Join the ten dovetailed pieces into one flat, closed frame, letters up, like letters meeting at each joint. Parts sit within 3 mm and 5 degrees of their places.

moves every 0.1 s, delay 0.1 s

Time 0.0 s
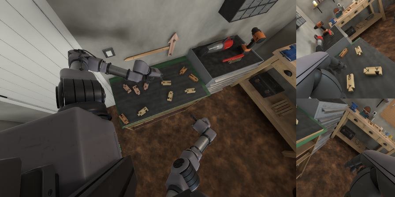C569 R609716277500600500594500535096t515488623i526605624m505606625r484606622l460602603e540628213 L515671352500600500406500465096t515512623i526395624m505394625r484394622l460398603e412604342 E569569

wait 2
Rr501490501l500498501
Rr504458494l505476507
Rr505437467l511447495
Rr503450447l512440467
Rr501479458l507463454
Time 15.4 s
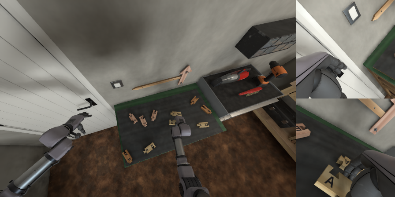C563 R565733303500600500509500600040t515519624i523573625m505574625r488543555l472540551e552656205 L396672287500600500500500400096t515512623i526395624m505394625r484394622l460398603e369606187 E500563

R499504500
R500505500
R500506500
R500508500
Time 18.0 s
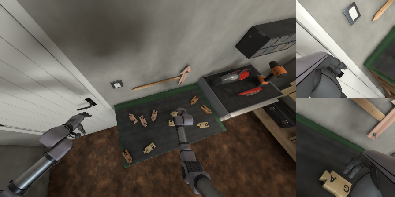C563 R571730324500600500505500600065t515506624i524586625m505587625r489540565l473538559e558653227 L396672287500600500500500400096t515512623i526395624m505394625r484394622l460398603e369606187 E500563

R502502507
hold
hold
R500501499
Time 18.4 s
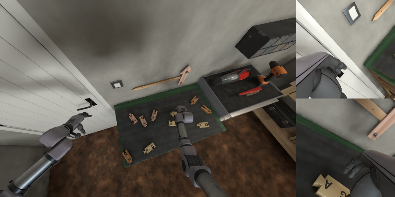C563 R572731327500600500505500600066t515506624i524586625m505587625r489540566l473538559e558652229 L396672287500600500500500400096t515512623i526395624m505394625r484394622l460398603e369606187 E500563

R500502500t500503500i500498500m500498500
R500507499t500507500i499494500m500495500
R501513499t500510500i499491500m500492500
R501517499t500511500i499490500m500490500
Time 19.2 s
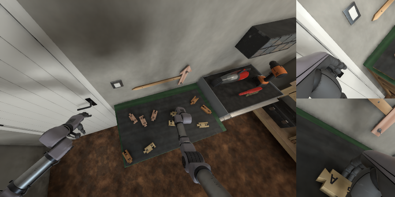C563 R572739326500600500505500600042t515518624i523575626m505575626r489540566l473538559e558650234 L396672287500600500500500400096t515512623i526395624m505394625r484394622l460398603e369606187 E500563

Rt500502500i500499500m500499500
Rt500506499i500496499m500497499r500500499l500500499
Rt501510498i500494498m500495498r500500497l500500497
Rt501510498
Rt501511498i500494499m500494498r500500497l500500498
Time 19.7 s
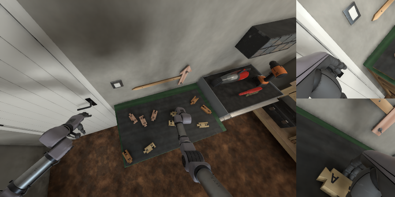C563 R572739326500600500505500600040t515519624i523574625m505574625r489540564l473538557e558650234 L396672287500600500500500400096t515512623i526395624m505394625r484394622l460398603e369606187 E500563

Rm500494499r500500497l500500498
Rl500500498
R500497500r500500497l500500498
R500492500
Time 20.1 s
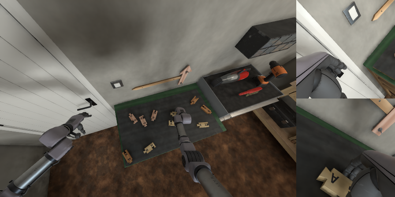C563 R572739326500600500505500600040t515519624i523574625m505574625r489540560l473538554e558650234 L396672287500600500500500400096t515512623i526395624m505394625r484394622l460398603e369606187 E500563

R500486500r500501497l500501498
R500482500
R501482501
R501486500r500501499l500501498
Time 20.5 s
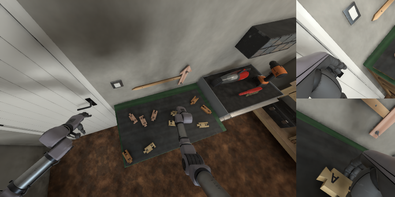C563 R572733326500600500505500600040t515519624i523574625m505574625r488541557l473539552e558652230 L396672287500600500500500400096t515512623i526395624m505394625r484394622l460398603e369606187 E500563

R500492500
hold
hold
hold
B500499500
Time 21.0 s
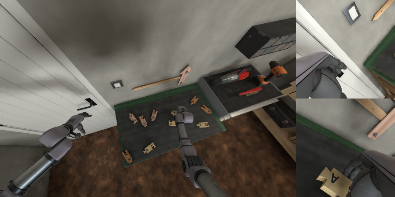C563 R572731326500600500505500600040t515519624i523574625m505574625r488542556l472540551e558652229 L396672287500600500500500400096t515512623i526395624m505394625r484394622l460398603e369606187 E500563

B502492504
B505478512
B509463521
B512450528
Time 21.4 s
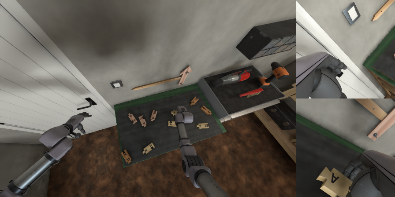C563 R572731326500600500505500600040t515519624i523574625m505574625r488542556l472540551e558652229 L396672287500600500500500400096t515512623i526395624m505394625r484394622l460398603e369606187 E500563

R502499501 B514444531
B515443532
B514446530
B511456525
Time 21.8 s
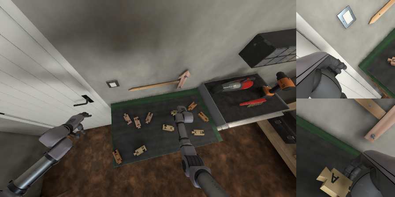C563 R573731327500600500505500600040t515519624i523574625m505574625r488542556l472540551e558652229 L396672287500600500500500400096t515512623i526395624m505394625r484394622l460398603e369606187 E500563

B507470517
B503486508
hold
hold
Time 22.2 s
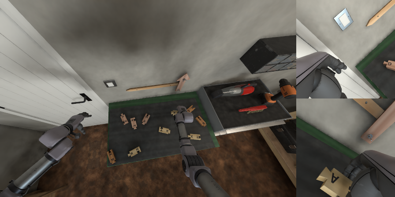C563 R572731326500600500505500600040t515519624i523574625m505574625r488542556l472540551e558652229 L396672287500600500500500400096t515512623i526395624m505394625r484394622l460398603e369606187 E500563

hold
hold
hold
R495498497500495500500
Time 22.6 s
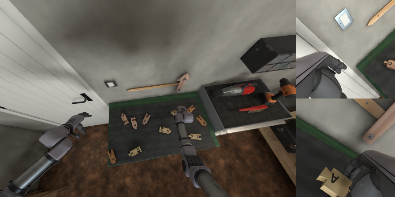C563 R572731326500600500505500600040t515519624i523574625m505574625r488542556l472540551e558652229 L396672287500600500500500400096t515512623i526395624m505394625r484394622l460398603e369606187 E500563

R490495494500489500500
R483492489500481500500
R479490486500475500500
R475491483500471500500
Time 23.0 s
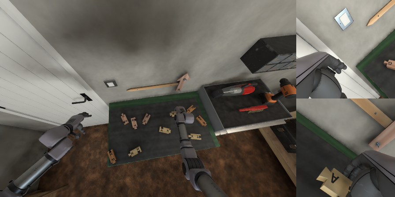C563 R566728322500600500481500598040t515519624i523574625m505574625r488542556l472540551e558653224 L396672287500600500500500400096t515512623i526395624m505394625r484394622l460398603e369606187 E500563

R473492483500469501500
R472495483500468501500
R471497482500467501500
R471501481499467501500
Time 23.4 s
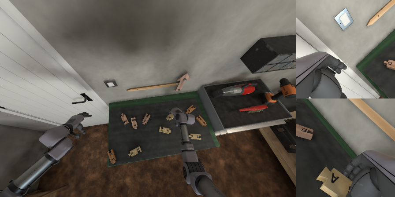C563 R555726315500600501441500581040t515519624i523574625m505574625r488542556l472540551e559654221 L396672287500600500500500400096t515512623i526395624m505394625r484394622l460398603e369606187 E500563

R471504481499467501500
R472508483500468500500
R473511483500470500500
R476512486499474501500
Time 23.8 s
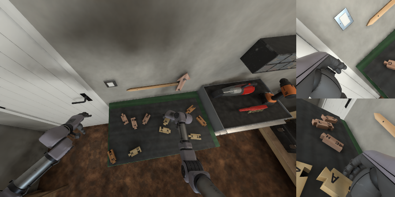C563 R544729308501600501412500547040t515519624i523574625m505574625r488542556l472540551e556653224 L396672287500600500500500400096t515512623i526395624m505394625r484394622l460398603e369606187 E500563

R481511488499478501500
R487508492500485500500
R491506494500490500500
R496504497
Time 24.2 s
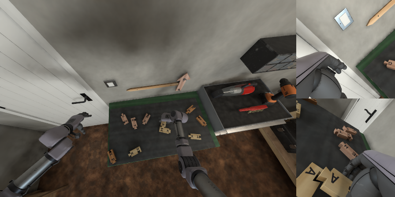C563 R537732304500600500403500525040t515519624i523574625m505574625r488542556l472540551e553652228 L396672287500600500500500400096t515512623i526395624m505394625r484394622l460398603e369606187 E500563

hold
R500500499499500500500
hold
hold
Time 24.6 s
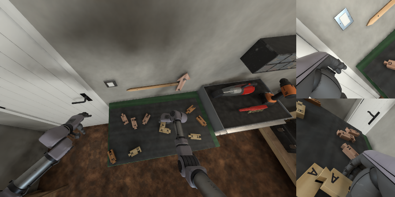C563 R537733304500600500403500523040t515519624i523574625m505574625r488542556l472540551e553652229 L396672287500600500500500400096t515512623i526395624m505394625r484394622l460398603e369606187 E500563

hold
R501501501
hold
R500502501
R500504501
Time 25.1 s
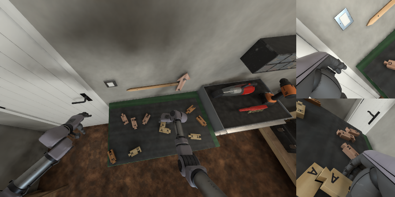C563 R537733304500600500403500524040t515519624i523574625m505574625r488542556l472540551e553652230 L396672287500600500500500400096t515512623i526395624m505394625r484394622l460398603e369606187 E500563

R500506500
R500507500
R500508500
R500509501
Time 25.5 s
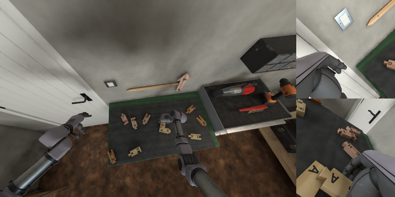C563 R537736304500600500403500523040t515519624i523574625m505574625r488542556l472540551e553651231 L396672287500600500500500400096t515512623i526395624m505394625r484394622l460398603e369606187 E500563

R500509500
R500509500
R500506500
R500503500
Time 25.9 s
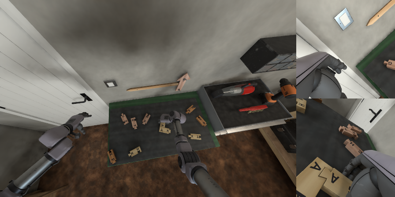C563 R537740304500600500403500523040t515519624i523574625m505574625r488542556l472540551e553650234 L396672287500600500500500400096t515512623i526395624m505394625r484394622l460398603e369606187 E500563

R500501500
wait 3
Lr501508501l500501501
Rt501511499i500495500m500493498r500501499 Lr503538496l504520506
Lr505562470l511551497
Lr504552450l512561470
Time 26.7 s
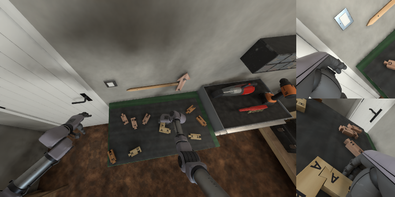C563 R537740304500600500403500524040t515519624i523574626m505574625r488543556l472540551e553650234 L396672287500600500500500400096t515512623i526395624m505394625r486421621l463412608e369606187 E500563

Lr501525455l507539452
Lr500504475l502513464
hold
Lr500500496l500500496
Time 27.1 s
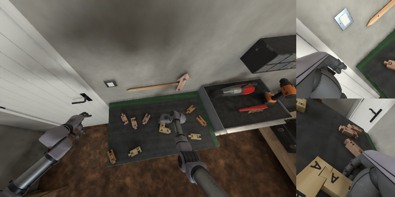C563 R537740304500600500403500523040t515519624i523574626m505573625r488543555l472540551e553650234 L396672287500600500500500400096t515512623i526395624m505394625r489460569l473464563e369606187 E500563

Rt500506499i500497499m500497499 L502503501500502500500t500497501i500503501m500503500r500500498l500499497
R500500499t500501500i500499500m500499500 L507510505500505500500t500493501i499507501m500507500
Rt500499500i500501500m500501500 L515519509500509500500t500491501i499509501m500510500
R501499500i500501500m500501500 L523528514500514500500t500490500i499510500m500511500
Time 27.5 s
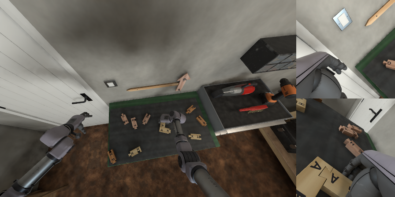C563 R537740304500600500403500523041t515518624i523574626m505574625r488543555l472540551e553650234 L398675288500600500495500400092t515507624i525401626m505399625r489460566l473463560e378620185 E500563

R501494501t500499500i500501500m500501500 L527534517500518500500t500490500i499509500m500511500
R500485501i500502500m500501500 L531537520500520500500t500498500i500499500m500501500
R502474500500502500500t500495500i500505500m500505500r500500501 L532538520500521500500t500493501i500503500m500504500r500500498l500500499
R507464499500506500500t500493500i501509500m500508500r500498505l500499504 L533540521500522500500t500496500i500502500r500500499
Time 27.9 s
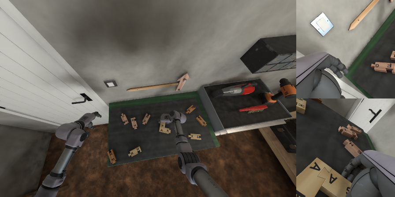C563 R537735304500600500403500524044t515516624i523576626m505576625r488543555l472540551e553652230 L409689296500600500470500404076t515498624i525407626m505408625r489460566l473463560e402644193 E500563

R517458499500514500500t500490500i501510500m500510500r500497506l501498505 L531539520500522501500m500505500
R527457498500522500500t500494500r500498507l501498506 L531540520501522501500i500503500r500500501
R534457497500527500500m500504500r500499505l500499505 L532540520501521500500t500497500i500502500m500502500
R537459496500530500500t500499500r500500504 L531539519500521500500t500499500i500499500m500501500l500500501
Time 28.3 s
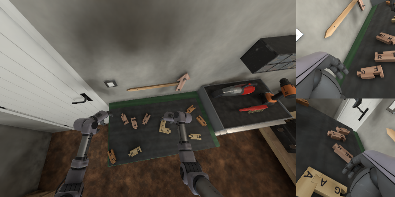C563 R545719304500600500411500545064t515507624i524587626m505586625r489540563l473537557e558655216 L422706304500600500443500418066t515494624i524412626m505413625r489460566l473463559e419652208 E500563

R538459497500531501500 L531538520500521501500i500501500
R538459497500532501500l500500501 L530538520500520501500t500501500
R539458497500531500500 L528534518500518500500m500499500
R538458497500532500500 L523529515501516500500
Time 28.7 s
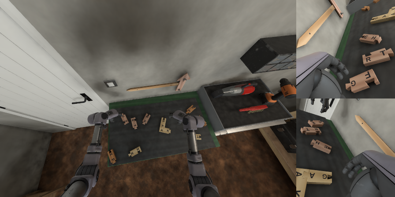C563 R560702302500600500438500578065t515506624i524587626m505587625r489540566l473538559e568655204 L435722312500600499422500438065t515493624i524413626m505413625r489460566l473463560e431652226 E500563

R538459497500531500500 L517522511501512500500
R537460496499530500500 L512516507500508500500
R534464497500527500500 L506509504500505501500
R527470498500523500500
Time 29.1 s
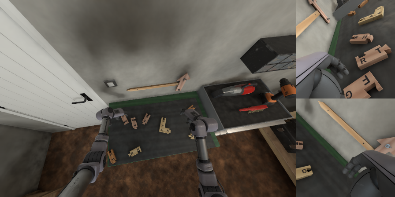C563 R576685301500600500476500597065t515506624i524587626m505587625r489540566l473537560e578653199 L442730316500600500413500451065t515493624i524413626m505413625r489460566l473463560e435649236 E500563

R520478498500517500500 L500501500500500500500
R514484499500512500500
R509491499500507500500
hold
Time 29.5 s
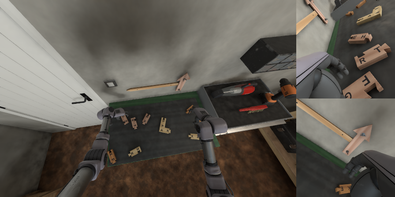C563 R583676300500600500499500600065t515506624i524587626m505587625r489540566l473537560e583652198 L442731317500600500412500452065t515493624i524413626m505413625r489460566l473463560e435649236 E500563

hold
hold
hold
hold
L500506500t500497500i500502500m500504500
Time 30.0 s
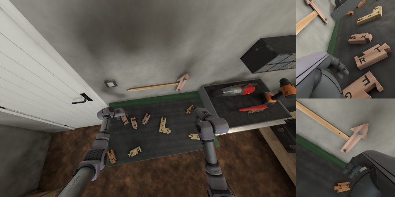C563 R584676300500600500500500600065t515506624i524587626m505587625r489540566l473537560e583652198 L442731316500600500413500452065t515493624i524413626m505413625r489460566l473463560e435649236 E500563

L499513500t500493500i500505500m500507500
L500517500t500490500i499508500m500510500
L500517500t500489500i499510500m500510500
L500513500t500497500i499510500m500505500
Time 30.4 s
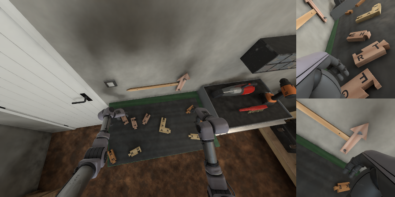C563 R584676300500600500500500600065t515506624i524587626m505587625r489540566l473537560e583652198 L442736316500600500413500452050t515485624i524419626m505421625r489460566l473463560e436647241 E500563

L500510500t500497500i500505500m500505500
Lt500500499m500501500
Lt500494499i500501499m500502499r500500499l500500499
L500500500t500490499i500504499m500503499r500500497l500500497
